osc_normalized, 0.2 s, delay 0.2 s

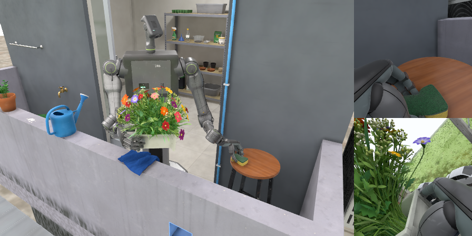R 642 -38 1055, 21 97 -10, 98 -21 1, 89, tips 18 -5 148, 25 107 151, 5 98 150, -15 102 145, -33 106 130. L 417 561 735, 30 38 -87, 58 -80 -15, 39, tips 19 -23 149, 25 -80 150, 5 -80 150, -14 -80 145, -33 -74 130. Camera 1701 44 1665, -90 7 -44, 8 100 0

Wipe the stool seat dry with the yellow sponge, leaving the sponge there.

[-0.002, -0.002, 0.000, 0.000, 0.000, 0.000, -0.31, 0.000, 0.000, 0.000, 0.000, 0.000, 0.000, 0.000, 0.000, 0.000, 0.000, -0.008, 0.000, 0.000, 0.000, 0.000, 0.056, 0.152, 0.005, 0.000, 0.000, 0.000, 0.58, 0.000, 0.000, 0.000, 0.000, 0.000, 0.000, 0.000, 0.000, 0.000, 0.000, 0.000, 0.000, 0.000, 0.000, 0.000]
